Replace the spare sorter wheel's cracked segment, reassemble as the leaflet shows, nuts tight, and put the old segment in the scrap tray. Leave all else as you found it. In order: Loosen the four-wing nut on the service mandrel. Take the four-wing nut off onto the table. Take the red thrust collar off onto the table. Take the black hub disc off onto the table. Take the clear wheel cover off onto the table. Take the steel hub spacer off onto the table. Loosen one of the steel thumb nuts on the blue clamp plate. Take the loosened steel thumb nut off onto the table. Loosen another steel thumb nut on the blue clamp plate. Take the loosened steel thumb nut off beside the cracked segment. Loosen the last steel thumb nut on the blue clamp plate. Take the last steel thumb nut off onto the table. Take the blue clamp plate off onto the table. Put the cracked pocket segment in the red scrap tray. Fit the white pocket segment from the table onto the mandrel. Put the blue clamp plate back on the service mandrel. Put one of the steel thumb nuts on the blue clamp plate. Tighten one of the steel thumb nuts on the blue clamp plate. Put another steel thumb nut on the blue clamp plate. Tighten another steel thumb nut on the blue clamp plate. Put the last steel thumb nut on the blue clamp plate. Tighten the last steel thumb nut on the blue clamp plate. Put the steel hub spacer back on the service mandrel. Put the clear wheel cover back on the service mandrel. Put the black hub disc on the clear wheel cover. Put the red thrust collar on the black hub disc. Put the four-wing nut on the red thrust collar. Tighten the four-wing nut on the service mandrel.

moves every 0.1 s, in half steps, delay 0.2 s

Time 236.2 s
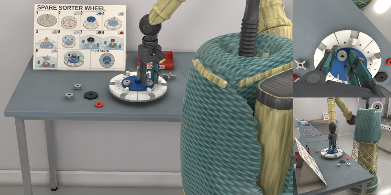C528 R504719696500600500413500451034e576570668

R500500498500382500500
R500500498498382500500
R498500500498384500500e552552547
R498500500500386500500
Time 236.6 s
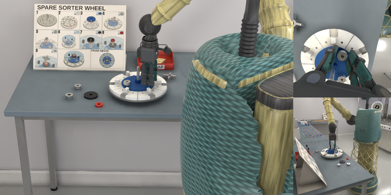C528 R504719696500600500483500401034e590579680

R500500500500390500500e541548538
R500500498498390500500
R500500500498392500500
R500502498500392500500e530542525
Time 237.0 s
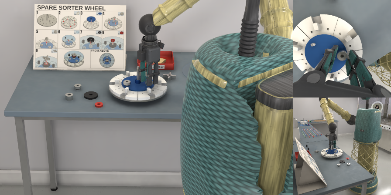C528 R504719696500600500563500422034e600590689

R498500498500392500500
R500500498498392500500e526540522
R500498500498392500500
R500500500498394500500e521536518
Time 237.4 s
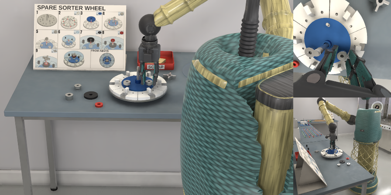C528 R504719696500600500600500492034e606599695

R498500500500396500500
R500502498500396500500e517532513
R498500498500398500500
R500500498498406500500
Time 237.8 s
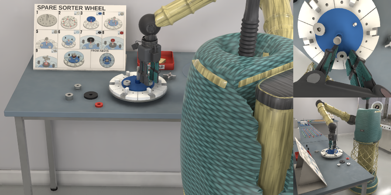C528 R504719696500600500576500565034e610606698

R500498500498424500500e511522509
R500500500500450500466
R500500500500478500500
hold
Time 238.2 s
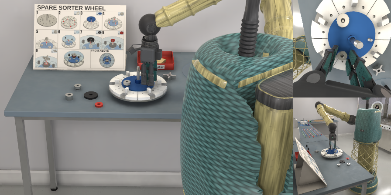C528 R504719696500600500522500597034e613611701

R498500500500500500500
R498500500500514500500
R498500500500538502500
R500500500500564500500e497484494
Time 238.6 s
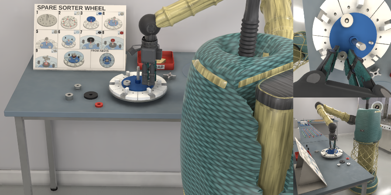C528 R504719696500600500518500598027e613612701

R500500500500586500500
R500500500502598500500e489478491
R500500500502604500500
R500500500502604500500
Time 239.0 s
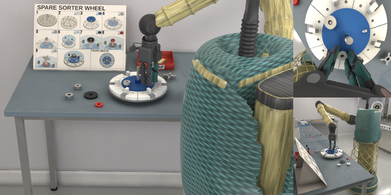C528 R504719696500600500565500576026e612609700

R500500500502606500500e481466484
R500500500502608500500
R500500500502608500500e480464480
R500500500502608500500
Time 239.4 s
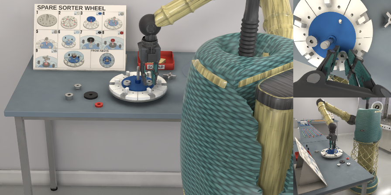C528 R504719696500600500600500508026e608603697

R500500500502606500500e476462478
R500500500502608498500
R502500500502610498500
R502500500502610498500e463454467
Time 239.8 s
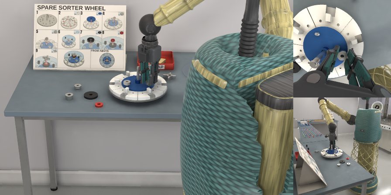C528 R504719696500600499575500433026e604595693

R502500500502614498500
R502500500502616498500
R502500500502618498500e446448453
R502500498502620498500
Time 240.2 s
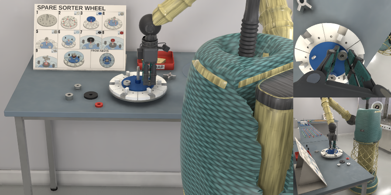C528 R504719696499600499500499400026e596585686

R502500498502618498500
R502500498500620498500e431454440
R500500498500620498500
R500500498500618496500e425464438
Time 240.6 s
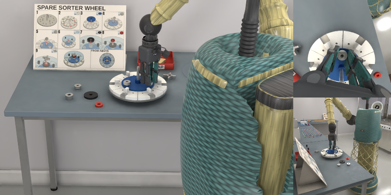C528 R504719696499600500422499437026e584575675

R500500498500620496500
R500500498500620496500e423474435
R500500498502618496500
R498500498500618496500e423486435
